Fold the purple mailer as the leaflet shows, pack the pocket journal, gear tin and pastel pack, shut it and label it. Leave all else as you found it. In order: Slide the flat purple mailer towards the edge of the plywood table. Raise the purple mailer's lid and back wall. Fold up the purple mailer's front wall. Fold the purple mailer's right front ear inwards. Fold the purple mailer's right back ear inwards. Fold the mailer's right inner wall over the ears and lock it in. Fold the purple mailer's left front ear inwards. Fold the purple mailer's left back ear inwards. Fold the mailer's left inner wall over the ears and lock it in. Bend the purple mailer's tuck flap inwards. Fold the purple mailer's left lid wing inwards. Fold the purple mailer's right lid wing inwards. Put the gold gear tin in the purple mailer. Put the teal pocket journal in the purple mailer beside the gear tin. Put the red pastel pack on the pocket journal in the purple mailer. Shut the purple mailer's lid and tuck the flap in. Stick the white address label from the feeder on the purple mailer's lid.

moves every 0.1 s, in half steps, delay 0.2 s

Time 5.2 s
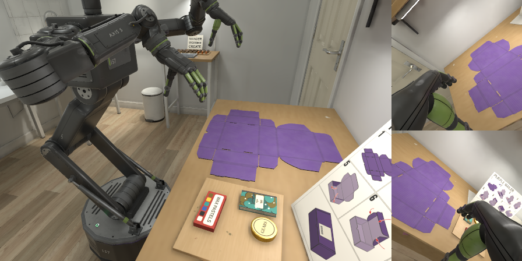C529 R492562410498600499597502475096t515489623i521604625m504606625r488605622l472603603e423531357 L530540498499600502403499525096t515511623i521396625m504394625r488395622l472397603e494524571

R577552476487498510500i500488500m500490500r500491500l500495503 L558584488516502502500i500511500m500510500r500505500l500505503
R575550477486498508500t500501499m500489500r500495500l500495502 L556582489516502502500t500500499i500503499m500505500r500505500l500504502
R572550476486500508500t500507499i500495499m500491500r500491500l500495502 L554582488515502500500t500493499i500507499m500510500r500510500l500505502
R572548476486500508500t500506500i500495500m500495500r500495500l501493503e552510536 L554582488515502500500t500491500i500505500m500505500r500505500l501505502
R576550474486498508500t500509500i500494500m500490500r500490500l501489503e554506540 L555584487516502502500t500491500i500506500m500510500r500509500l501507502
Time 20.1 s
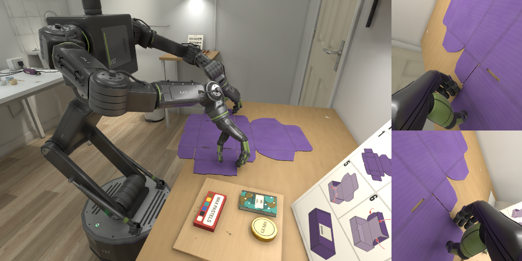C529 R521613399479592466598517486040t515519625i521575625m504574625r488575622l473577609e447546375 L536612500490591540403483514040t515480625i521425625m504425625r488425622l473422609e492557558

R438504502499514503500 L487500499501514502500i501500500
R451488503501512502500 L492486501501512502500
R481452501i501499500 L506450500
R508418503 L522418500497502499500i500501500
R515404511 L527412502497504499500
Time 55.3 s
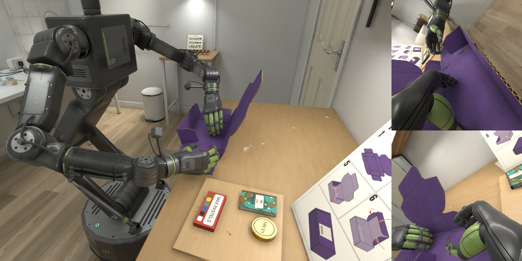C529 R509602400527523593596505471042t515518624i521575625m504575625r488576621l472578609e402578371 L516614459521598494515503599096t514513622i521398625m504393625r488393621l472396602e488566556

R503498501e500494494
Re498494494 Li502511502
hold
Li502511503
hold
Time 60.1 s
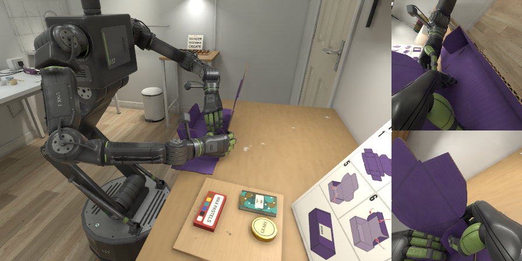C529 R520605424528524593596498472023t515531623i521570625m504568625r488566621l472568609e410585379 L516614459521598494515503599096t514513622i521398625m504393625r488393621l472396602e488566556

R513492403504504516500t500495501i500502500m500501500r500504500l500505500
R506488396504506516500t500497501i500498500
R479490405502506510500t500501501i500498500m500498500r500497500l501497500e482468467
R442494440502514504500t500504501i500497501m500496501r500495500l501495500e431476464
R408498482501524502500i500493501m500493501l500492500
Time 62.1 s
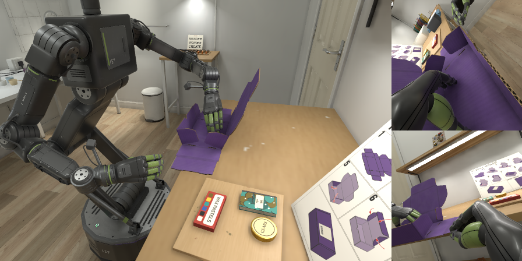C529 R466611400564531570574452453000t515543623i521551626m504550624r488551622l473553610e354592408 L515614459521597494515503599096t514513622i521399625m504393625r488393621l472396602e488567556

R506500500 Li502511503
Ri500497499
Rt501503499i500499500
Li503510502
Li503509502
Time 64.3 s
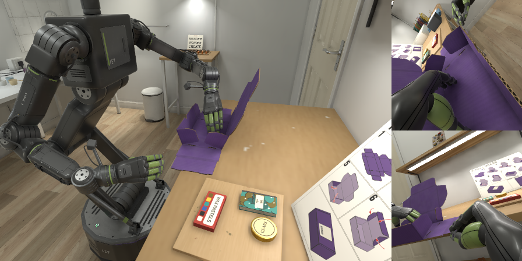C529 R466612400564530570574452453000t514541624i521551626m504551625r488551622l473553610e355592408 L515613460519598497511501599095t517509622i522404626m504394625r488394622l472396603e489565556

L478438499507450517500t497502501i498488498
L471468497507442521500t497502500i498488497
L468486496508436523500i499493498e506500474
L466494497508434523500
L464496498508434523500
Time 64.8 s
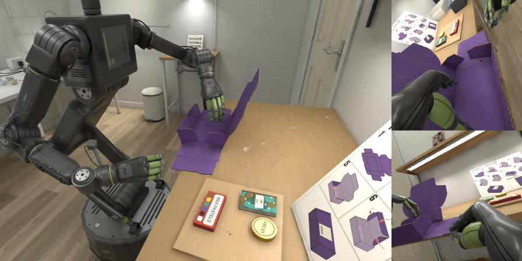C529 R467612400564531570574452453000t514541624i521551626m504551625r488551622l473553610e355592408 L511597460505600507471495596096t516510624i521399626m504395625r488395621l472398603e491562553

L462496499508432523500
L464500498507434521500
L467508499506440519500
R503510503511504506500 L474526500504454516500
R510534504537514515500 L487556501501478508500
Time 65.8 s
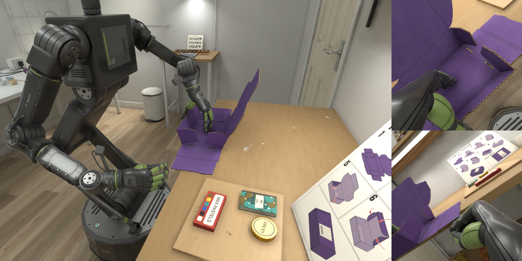C529 R471622401572512569570490429000t514541624i521551626m504551625r488551622l472553610e358595413 L497609458471596505414472543096t516512623i521396625m504397624r488395621l472398603e487572542

R539470501e514500477 L506518515511534500500t499497501
R508446503496496502500t501503499i500499499r500501500l500501500e483478455 L506518515511534500500m500494502
R492426506494486502500t501498500i500503500m500504500r500504500l500504500e470456424 L504518516509534501500m499492501
R502422506495476504500t501492500i500508501m500509500r500510500l500509500e489448396 L505516517509534501500t498498500m499490501
R532438498497468503500t501486501i500514501m501511500r500515501l500511500 L505518517511534500500t498499500m499489501
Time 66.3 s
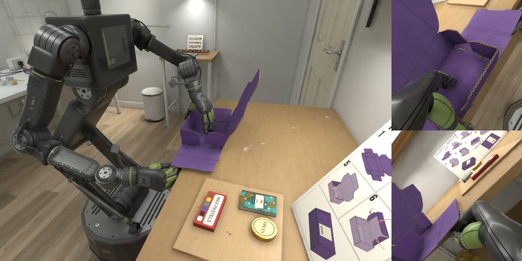C529 R480615402571511569570496429000t514542624i521552626m504551625r488551622l473553610e359593403 L499610461481597517428475565096t516510624i521396625m504402625r488395621l472398603e489569545

R561456490498462501500t500491500i500511500m500509500r500508500l501506499 L506518515510528502500m499489501
R582472483498460501500t500487500i500518498m500513500r500511500l499513500 L505518511509514505500m500489501
R593478478498460501500t500494500i500511498m500508500r500506499l500508500 Lt498500499m500488500
R594482480498464501500t500486500i500519497m500514500r500510500l500513500 Lm500487500
R590482488496470500500t500492500i500512499m500507500r500508500e627488477 Lt499499499m500486499
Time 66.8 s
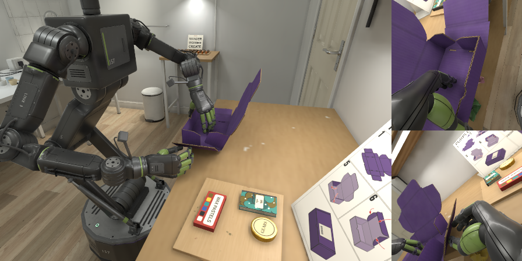C529 R490603401548514587588496452022t515529624i521565625m504565625r488565622l473565609e374586381 L500610463489597523443475578096t515510624i521396625m504399626r488395621l472398603e490566546

R585484495495478498500t500486500i500519499m500513500r500512500l500512500e613486491 Lt500498500
R581482502494484496500t500492500i500511500m500507500r500510500l500509500 Lt500497501m499485499
R576480511491486495500t501488500i500508501m500511500r500512500l500509500 Lt500498501m499484498
R568472528491486493500t502492500i500499502 Lt500498501m499483498
R553462549492486492500t503493500 Lm499483498
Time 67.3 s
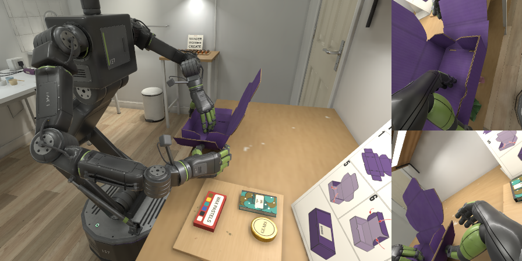C529 R514599399522516596598494479063t513509624i521591623m504583625r488583622l473585610e413582377 L500610463490597523443475578095t515508623i521396625m504399626r488395621l472398603e490566546

R536460561492484491500t502506500i500494501m500498500r500497500l500498500 Lm499482498
R519466559489486489500t502518500i500491501m500494500 Lt500499500
R501476558488488488500t502527498i500488500m500492499r500495500l499497500 Lm499481497
R487482556492490486500t502533495i500485499m500491499e489506500 Lt501499500
R478490557495492487500t501519497i500491499m500495499r500495500l500496500 Lm498480497
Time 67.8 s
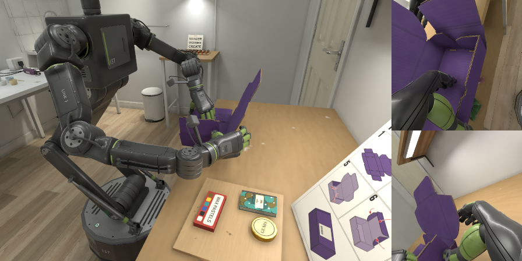C529 R524591411510522597599485493064t515507624i521586625m504586625r488586622l473587610e423580380 L500610463489597523443475578095t515507624i521396625m505399626r488395621l472398603e490566546

R475498558498496490500t500507499i500492499m500492500r500492500l500492500
R480514554500498494500t500495502i500497500m500493500r500487500l500487500 Lm498479496
R487534542t500491503r500489500l500489500 L500520506507500506500
R496546526m500497500r500491500l500492500 L500520506m498481496
R499548513500500500500t498492502
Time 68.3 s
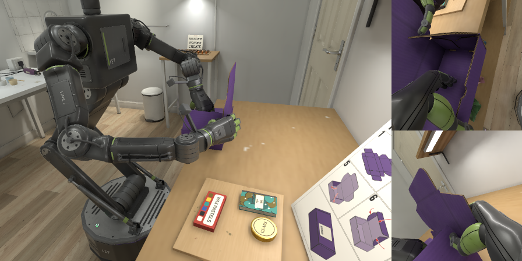C529 R518590426507526596596474500022t517535621i520572625m504572624r488573622l472574610e418585383 L500610463490597523443475578096t516506624i521396625m504395625r488395621l472398603e490566547

R500540506t497493502m500499501r500497500 Lt499499500
R499524503t497493501l500499500 Lm498487498
Lm498490499
Rt496494501i500499500 Lt499500500m498494500
Lm499497501
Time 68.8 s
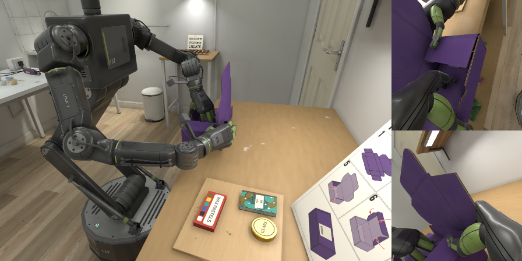C529 R518597429507526596596473500026t519530623i521573625m504570625r488566622l473569610e419587386 L500610463490597523443476578096t516506624i521396625m504386623r488395621l472398603e490567547

Rt496493501 Lm499500502
Lm499502503
Lm500504503
Lm500506503
Lm500507503
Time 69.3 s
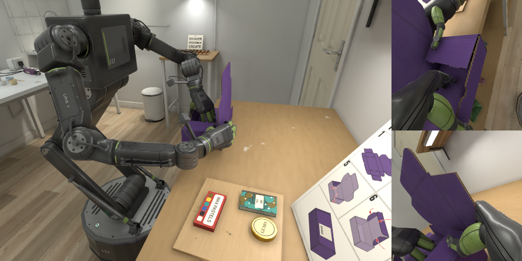C529 R518597429507526596596473500027t519530623i521573625m504570625r488566622l473569610e419587386 L500610462490597522443477579096t515506623i521396625m503386624r488395621l472398603e490567547

Lm500509503
Lt500499500m500511503
Lm500512503
Lm500514503
Lm500515503
Lm500516503
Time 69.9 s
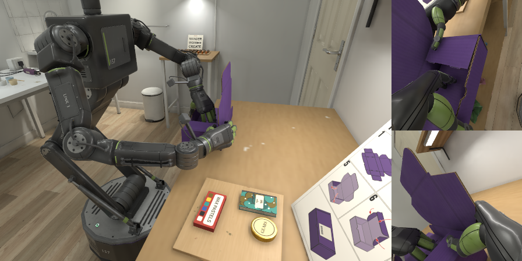C529 R518598429507526596596473500027t520529623i521573625m504570625r488566622l473569610e419587386 L501610462491597522443477579096t515506623i521396625m504387624r488395621l472398603e490567547

Lm500517503
Lt501499501m500518503
L494496511508496509500m500518503
L495454509507488510500m500517503e516474487
L498424501503488507500t499493502i500501500m501500500r500507500l500504502
Rt495484501i500510500m500512500r500517500l500516500 L497426499t499499501i500503501m500495499r500505500l500503501
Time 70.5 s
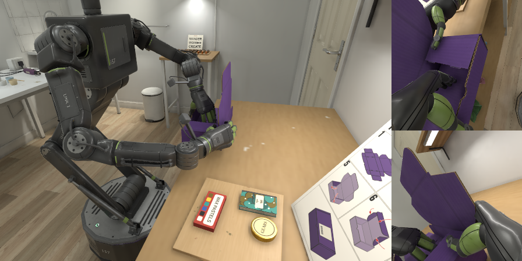C529 R518598429507526596596473500027t520529623i521572625m504570625r488566622l473569610e419587386 L500610463488597523442474578094t516507624i521396625m504401626r488395621l472398603e490566547

Rt495496501i500499500m500499500r500499500l500498500 L495448493501508502500t499496500i500506500m500499498r500505500l500504502
Rt495485501i500508500m500509500r500513500l500513499 L491462480498522496500i500506500r500505500l499502501
Rt494486500m500506500l500508499 L488472466495536493500i500511500m500504500r500505500l499504502
Rt493484500 L483484455493548494500t500496500i500505500m500505500r500505500
Rt491486499 L489494468494534496500t500495500i500505500r500505500l500502501
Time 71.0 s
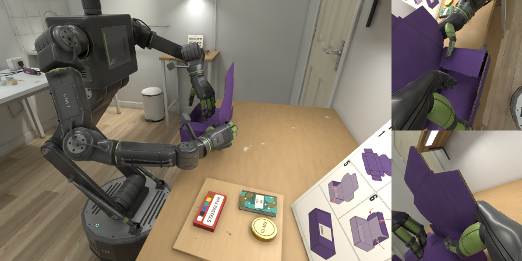C529 R518598429507526596596474500040t520522624i521578625m504577626r488576622l472578610e419587386 L499593460489597524447474581082t515502624i521403625m504405625r488403621l472405607e495558541

Rt490487499 Lt500494501m500501500
Lt500499500i500501500m500501500r500501500
R499498503t489489498 L499498503500500500500t500495500i500502500m500502500r500501500
Rt488490498 Lt500487500i500507501m500505500
Rt489492498 Lt501479499i500511500m500506500
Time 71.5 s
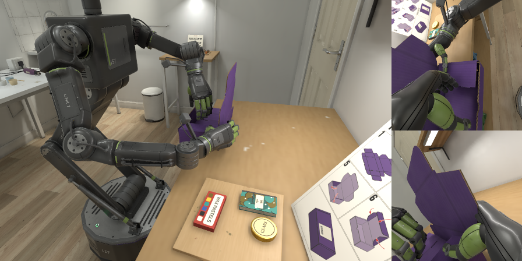C529 R519597429507526596597474500056t519511625i521582625m504582626r488582622l472585609e419587385 L498592454495597522464478590072t515496625i521410625m504409625r488409621l472408608e495558539

R496506500t491494499 L498498501t501481498i500510500m500505500
Rt491496499
Lt499511500i500498500m500503500r500508500l500503501
Rt492497499 Lt499514501i500498500r500510500
R493514499t492498499 L492496482494520496500t499515501i500494500m500498500r500503500l500501500
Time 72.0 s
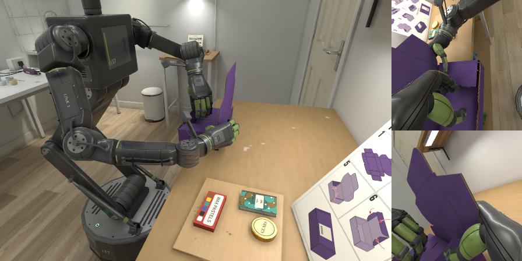C529 R519596429507526596597474500059t515508624i521582625m504582626r488583622l472585609e419587385 L498592454495597522464477590040t516474623i521421626m504416625r488409621l472408608e495558539

R488524497 L481492454490548491500t500503500i501500500m500502500r500503500l500504500
R488524497499500498500t492498499 L475492441487562490500i500501500l500506500
R491522499t490496499 L477492440487562490500i500502500m500502500l500503500
L481492445490558491500t500495500i500505500m500505500r500505500l500505500
R494518500t487493499 L481492445490556491500m500505500l500506500
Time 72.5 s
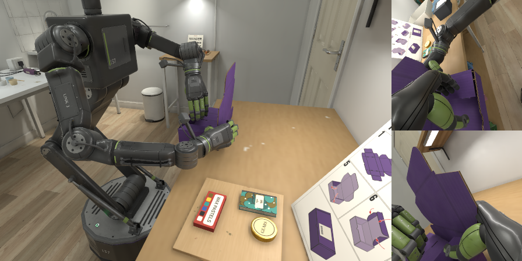C529 R518597429507526596596474500053t518514624i521582625m504582626r488583622l472585609e418587386 L494591444507599514496486599054t515488624i521419626m504419625r488418621l472415609e495558533

Rt486492498 L484500452492550491500t500496500i500505500m500505500r500505500
Rt485492498 L487512460494546492500t500496500i500506500m500505500r500505500l500505500
Rt484491498 L496532480500530494500t500496500m500504500l500504500
L503550501505510496500m500503500r500503500l500504500
Rt483490498 L507558512498502501500t500499500i500502500m500501500
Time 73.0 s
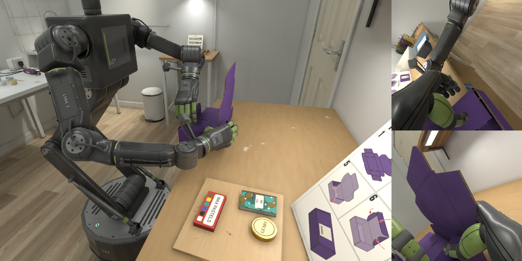C529 R518597429507526596597474500053t519514624i521582625m504582626r488583622l472585609e418587385 L491592430519598501542491590041t515482624i521426626m504426625r488425622l472423609e494557523

Rt482490497 L510558513485500506500t500494499i500505499m500502499r500502500l500502500
Rt482490497 L509556511480500509500t500501500i500501500m500501500
L505552507482500508500t500495500i500504499m500502500r500507500l500506500
Rt483489497 L503538501490498507500t501496500i500505499
Rt483489497 L499516498t501494500
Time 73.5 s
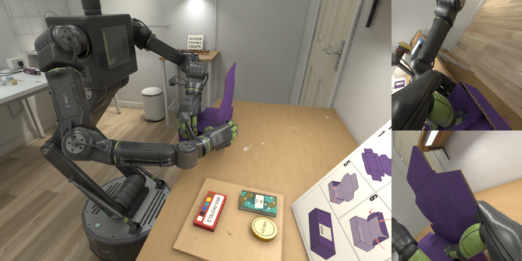C529 R518597429507526596597474500054t516514624i521582625m504582626r488583622l472585609e418587386 L493607432516598492544500590035t515478624i521429626m504429625r488428622l472427609e490568530

R494512496t483489497 L497502497500500500500t501494499i500506499m500502500r500503500l501503500
R493506494 L497500497t501493499i500507499m500503500
R494498492500502496500t483489496 L497498497502500499500t501492498i500507499m500503499r500502500l500502500
R495492493 L497498497t501491498i499508499m500503499r500502500l500502500
R496494495499502498500t489493497 L497498497502500499500t502489498i499508499r500502499l500502500
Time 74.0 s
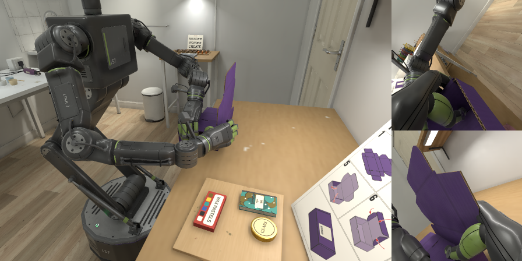C529 R518596429507526596597474500057t512510624i521582625m504582626r488583622l472585609e417587385 L493611431514598489544503590027t515474624i521432625m504432625r488435622l473433609e489569530

Rt492495498 L497496497t502489498i499508498m500503500r500503499l500502500
Rt495497498 L497496499t502489498i500509498m500503500r500503499l500502500
Rt498499499 L497496499501500497500t502488497i500510498m500504500l500502500
Rt500500499 L497496497t502485496i500511497m500504499l500502500
Rt501501499 L497496497t502483495i499511497m500504499l500502500
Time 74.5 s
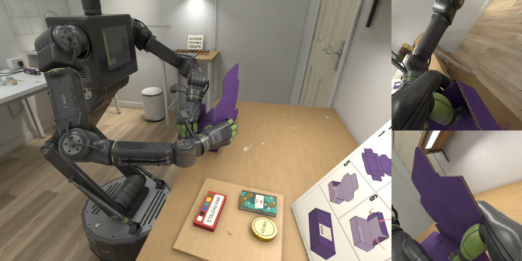C529 R518595428509525596596473498061t505506623i521582625m504582626r488583622l472585609e416587385 L492610430515599491544502590021t515471624i521435625m504435625r488437621l472436609e489568528

Rt503502500 L497496497t502481495i499512497m500504499r500502499l500502500
Rt504502500 L497494497502500499500t502480494m500504499
Rt505502500 Lt502479493i499514496m500505498l500502500
Rt504502500 Lt502477492i499515495m500506498l500502500
Rt504502501
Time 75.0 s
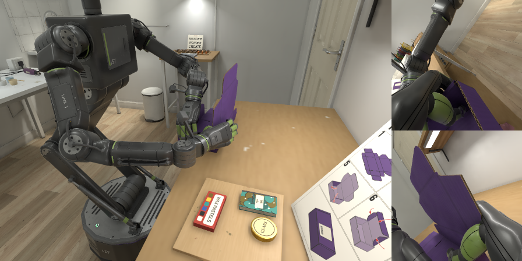C529 R517596428508526596596473499058t511510622i521582625m504582626r488583622l472585609e417587385 L491610429516598493544500590019t516471624i521436626m504437625r488438621l472439609e489568527

Rt502501502 Lt502475491i500516495m500506498
hold
Lt502473490i500517494m501507497r500502500l501502500
Lt502472489i499518493m501508497
Lt502471489i499519493
